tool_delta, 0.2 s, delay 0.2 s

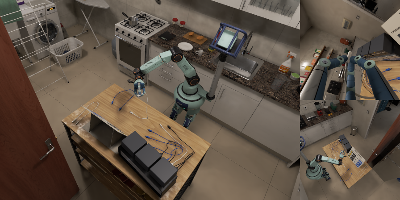R -6 1163 1166, 8 3 -100, 10 99 4, 2, tips 0 -15 146, 6 3 146, -3 5 143. Base. Camera 1574, 4 72 69, 100 -6 0

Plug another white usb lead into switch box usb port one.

R467567551499500500503t500517491i478488484m513489490 B500500500
